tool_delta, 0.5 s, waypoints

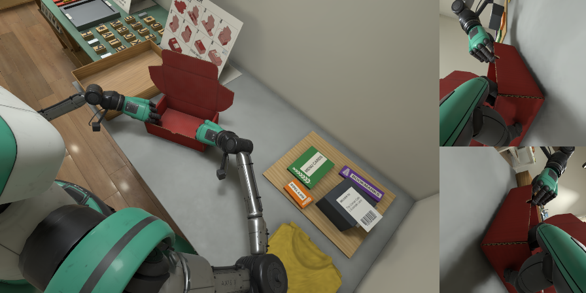R -16 696 471, 4 81 58, -94 -16 29, 4, tips 13 34 123, 23 53 125, 5 53 126, -10 43 56, -22 42 51. L -221 693 547, 37 82 44, -88 16 45, 4, tips 13 -32 123, 23 -52 125, 4 -51 126, -10 -44 56, -22 -42 51. Base. Camera 734, 4 85 52, 100 -4 0

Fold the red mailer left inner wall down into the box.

R501500498500500500496t503517494i498491496m500488493r500500501l500500500 L501500498500500500496t502483494i498508497m501513492r500501501l500500500 B536474545
